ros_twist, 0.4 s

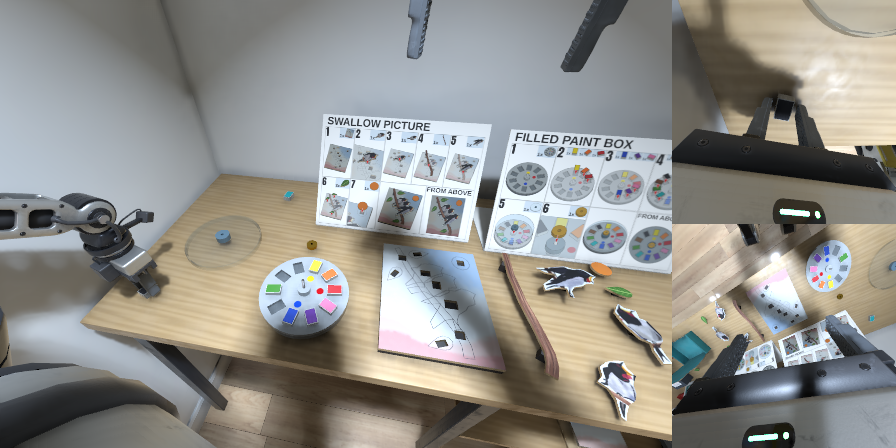R 402 29 475, 0 0 -100, 0 100 0, 110. L 242 558 22, 0 0 -100, 0 -100 0, 34. Base. Head 25 42. Camera 116 35 510, 67 32 -67, 42 -91 0

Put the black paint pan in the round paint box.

right_twist: {linear: {x: 0.000, y: 0.000, z: 0.000}, angular: {x: 0.00, y: 0.00, z: 0.00}}
right_gripper: {position: 0.110}
left_twist: {linear: {x: 0.000, y: 0.000, z: 0.000}, angular: {x: 0.00, y: 0.00, z: 0.00}}
left_gripper: {position: 0.000}
cmd_vel: {linear: {x: 0.000, y: 0.000}, angular: {z: 0.000}}
head: {pan: 0.00, tilt: 0.00}
